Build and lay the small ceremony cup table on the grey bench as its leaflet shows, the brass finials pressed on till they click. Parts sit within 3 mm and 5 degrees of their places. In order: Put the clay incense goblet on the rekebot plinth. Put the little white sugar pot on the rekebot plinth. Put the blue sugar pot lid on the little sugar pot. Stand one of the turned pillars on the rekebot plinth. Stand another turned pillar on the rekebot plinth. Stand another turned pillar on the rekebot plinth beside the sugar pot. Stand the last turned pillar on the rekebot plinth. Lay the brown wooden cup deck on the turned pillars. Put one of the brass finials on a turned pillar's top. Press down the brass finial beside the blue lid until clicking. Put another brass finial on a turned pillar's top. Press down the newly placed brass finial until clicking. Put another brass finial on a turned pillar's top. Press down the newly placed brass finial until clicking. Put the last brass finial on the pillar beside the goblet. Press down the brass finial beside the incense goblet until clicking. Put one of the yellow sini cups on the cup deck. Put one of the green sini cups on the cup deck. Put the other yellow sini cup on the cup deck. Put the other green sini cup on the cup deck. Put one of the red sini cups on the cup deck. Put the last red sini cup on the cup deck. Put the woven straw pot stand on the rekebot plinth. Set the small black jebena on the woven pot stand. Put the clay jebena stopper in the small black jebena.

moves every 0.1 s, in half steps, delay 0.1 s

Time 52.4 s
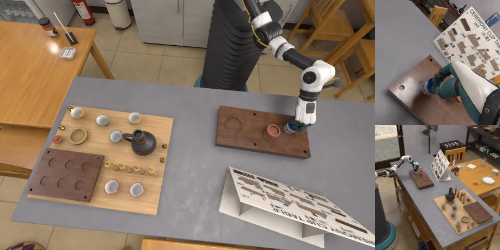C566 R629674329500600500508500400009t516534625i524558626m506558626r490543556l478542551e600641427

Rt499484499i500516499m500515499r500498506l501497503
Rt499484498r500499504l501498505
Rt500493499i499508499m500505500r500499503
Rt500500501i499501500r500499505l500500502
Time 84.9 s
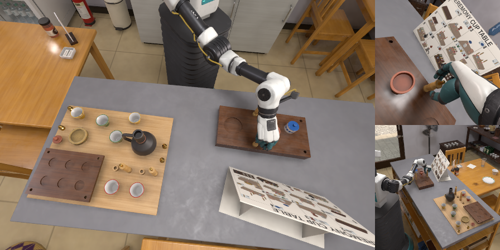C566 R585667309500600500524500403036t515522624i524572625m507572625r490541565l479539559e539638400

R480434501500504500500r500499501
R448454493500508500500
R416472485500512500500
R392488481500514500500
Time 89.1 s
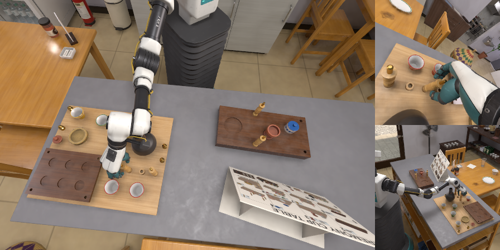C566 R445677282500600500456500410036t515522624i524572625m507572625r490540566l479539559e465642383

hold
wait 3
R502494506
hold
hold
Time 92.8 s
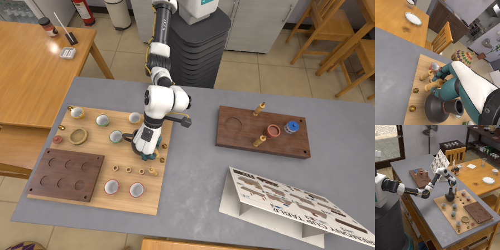C566 R477658293500600500456500410014t515532624i524561625m507561625r490543556l478541551e476649385

hold
B500500501
B502504509
B506512525
B510520542
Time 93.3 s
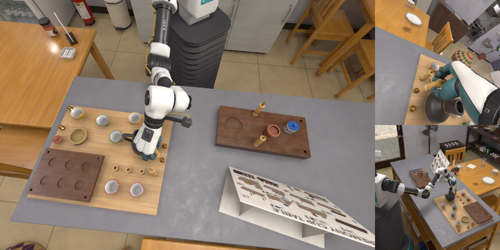C566 R480658292500600500458500409014t515532624i524561625m507561625r490543556l478541551e481649384

B512527555
B514532565
B515534569
B514532568
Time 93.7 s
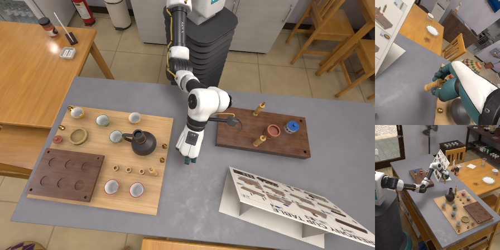C566 R527658291500600500473500404014t515532624i524561625m507561625r490543556l478541551e513649381

B513529560
B510523548
B507515532
R496496501 B503506515
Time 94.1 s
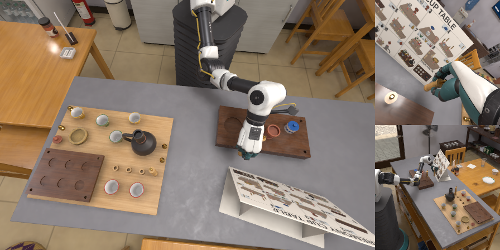C566 R570658297499600500489500401014t515532624i524561625m507561625r490543556l478541551e538649383

hold
hold
hold
hold
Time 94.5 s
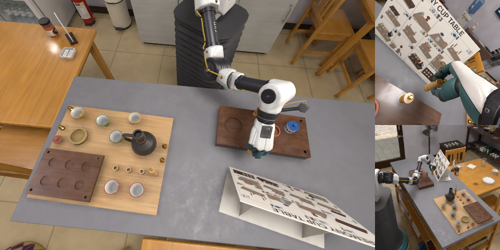C566 R572658297500600500490500400014t515532624i524561625m507561625r490543556l478541551e539649383

hold
hold
hold
hold
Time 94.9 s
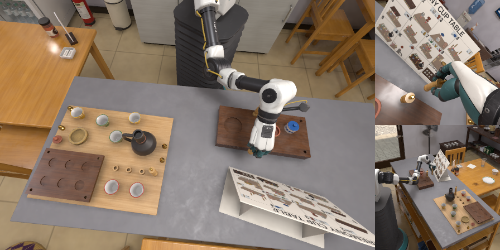C566 R573658297500600500490500400014t515532624i524561625m507561625r490543556l478541551e539649383

hold
hold
R522490505
R549484507
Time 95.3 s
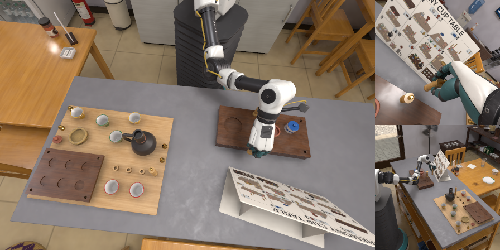C566 R573658297500600500490500400014t515532624i524561625m507561625r490543556l478541551e540648383

R582476509
R600472512
R613472519
R614474526
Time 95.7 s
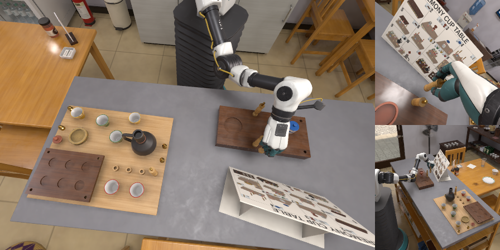C566 R589654298500600500490500400014t515532624i524561625m507561625r490543556l478541551e559642386

R611480536
R609482543
R607490553
R603494561
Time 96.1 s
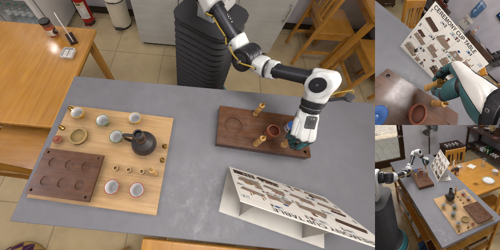C566 R611651305500600500490500400014t515532624i524561625m507561625r490543556l478541551e574634392

R598502570
R591504575
R585512583
R579514588
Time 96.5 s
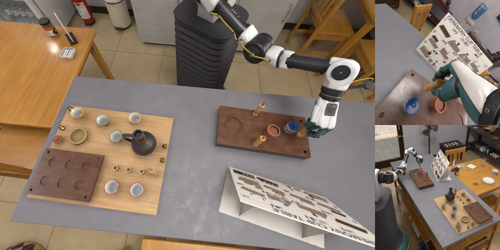C566 R630652318500600500490500400014t515532624i524561625m507561625r490543556l478541551e585633402

R570520593
R559520589
R545518574
R531510555
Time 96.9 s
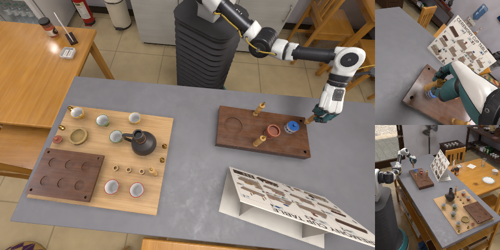C566 R644657337500600500490500400014t515532624i524561625m507561625r490543556l478541551e591637412

R517504530
hold
hold
hold
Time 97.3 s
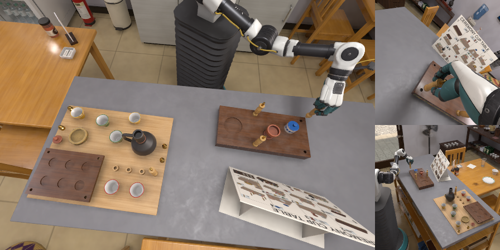C566 R646658340500600500490500400014t515532624i524561625m507561625r490543556l478541551e592637415

hold
hold
R500516503
R498536501
R498546501
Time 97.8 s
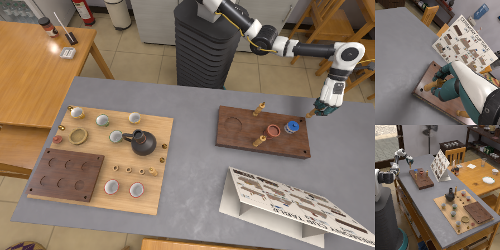C566 R646662340500600500490500400014t515532624i524561625m507561625r490543556l478541551e591639415

R498536501
R500526503
R498520504i497485494m499488495
R498510504
